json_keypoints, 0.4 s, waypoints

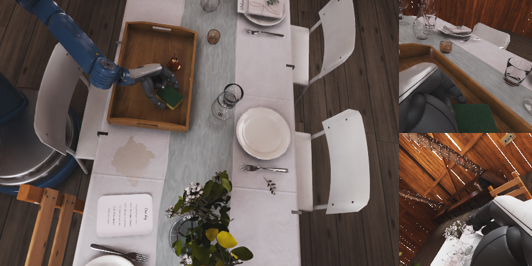R 743 -88 402, 54 82 -17, 84 -55 1, 136, tips 21 -15 175, 30 148 177, 6 149 178, -18 150 173, -40 147 146. L 519 606 33, 66 24 -71, 34 -94 0, 54, tips 21 -15 177, 21 -118 178, 9 -62 105, -14 -57 94, -30 -55 84. Camera 930 240 1101, -18 31 -93, 65 75 12
{"right": {"points": [677.5, -186.3, 422.8, 677.4, -44.8, 400.8, 808.0, -130.6, 403.1], "thumb": [21.2, -15.5, 175.3], "index": [29.9, 148.4, 177.0], "middle": [5.6, 149.1, 178.0], "ring": [-17.8, 149.7, 172.7], "little": [-39.9, 147.0, 145.9]}, "left": {"points": [439.4, 577.4, 118.5, 530.9, 571.3, 32.9, 506.1, 640.5, 33.0], "thumb": [21.0, -15.0, 176.6], "index": [21.3, -117.7, 178.2], "middle": [9.0, -62.0, 105.4], "ring": [-13.9, -57.3, 93.5], "little": [-30.4, -55.1, 84.2]}}

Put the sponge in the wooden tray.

{"right": {"points": [677.6, -186.4, 422.6, 677.5, -44.8, 400.7, 808.1, -130.7, 403.0]}, "left": {"points": [435.3, 576.0, 166.5, 526.8, 570.2, 80.9, 502.3, 638.8, 81.0], "thumb": [21.5, -14.8, 176.0], "index": [21.2, -117.2, 178.5], "middle": [9.0, -62.0, 105.7], "ring": [-14.0, -57.5, 92.9], "little": [-30.0, -55.1, 84.2]}}
